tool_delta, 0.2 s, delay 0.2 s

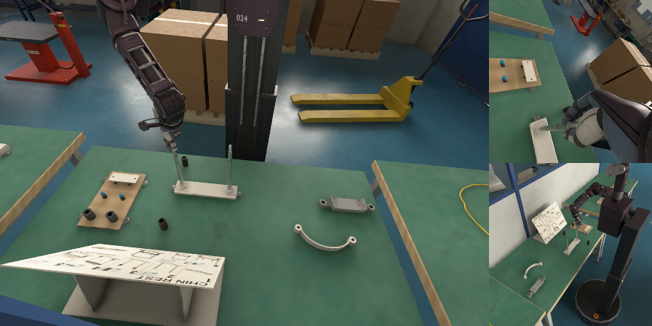R -211 511 530, 11 97 -23, -46 25 85, 5, tips 6 30 103, 19 43 103, 7 52 105, -8 36 47, -18 35 43. Base. Camera 741, 4 73 68, 100 -6 0

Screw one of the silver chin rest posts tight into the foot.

R496500500501523588495t512522491i499498499m497483492r500500500l500500500 B500500500
